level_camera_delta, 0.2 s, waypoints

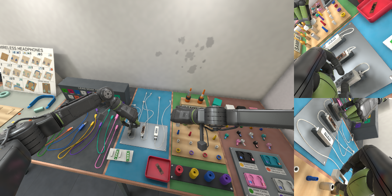R 153 497 379, 16 87 48, -95 -1 32, 6, tips 15 31 124, 16 60 125, 7 45 62, -10 43 56, -22 41 50. L -83 553 389, 3 100 0, -98 3 19, 8, tips 18 -30 107, 19 -60 108, 7 -45 65, -10 -42 58, -22 -41 52. Base. Camera 586, 0 67 74, 100 0 0

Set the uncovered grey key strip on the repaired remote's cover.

R500500500500499500494t500507498i501491497m500500500r500499501l500500500 L501493500500500499507t499504500i499493500m500501507r500500502l500500503 B500500500
